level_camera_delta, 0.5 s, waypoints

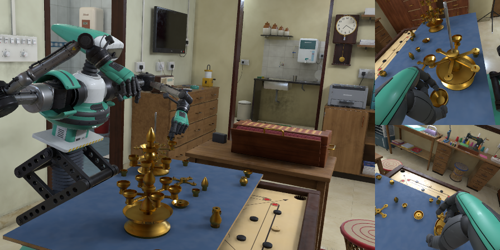R -187 167 1232, 13 93 34, 94 0 -35, 28, tips 15 17 124, 15 77 126, 7 44 74, -10 40 66, -22 39 60. L -58 413 1768, -34 94 -7, -18 1 98, 20, tips 15 -24 124, 14 -74 125, 7 -45 63, -10 -42 57, -22 -41 51. Base. Camera 581, 1 20 98, 100 -6 0

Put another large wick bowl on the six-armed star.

R500500500500500500501t500500500i500500500m500500499r500500499l500500500 L499467430500504501485t500485496i502514498m500500500r500500500l500499500 B500500500
